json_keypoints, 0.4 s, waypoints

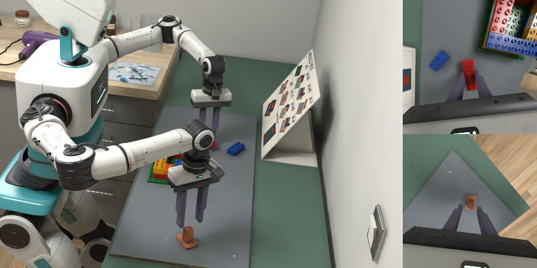R 465 -328 83, 0 0 -100, -82 -57 0, 45. L 474 181 51, 1 0 -100, -94 -34 -1, 30. Base. Camera 517 -1508 1024, -3 87 -50, 99 9 9
{"right": {"points": [465.0, -327.7, 202.5, 491.4, -309.2, 82.5, 437.9, -346.0, 82.6]}, "left": {"points": [473.2, 181.0, 170.6, 450.3, 172.5, 50.5, 497.6, 189.6, 50.8]}, "base": [0.0, 0.0, 0.000]}

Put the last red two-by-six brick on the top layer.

{"right": {"points": [464.9, -327.8, 202.5, 491.3, -309.3, 82.5, 437.8, -346.1, 82.6]}, "left": {"points": [423.7, 117.0, 250.7, 404.6, 112.7, 130.6, 443.9, 121.4, 130.8]}, "base": [0.1, 0.0, 0.000]}
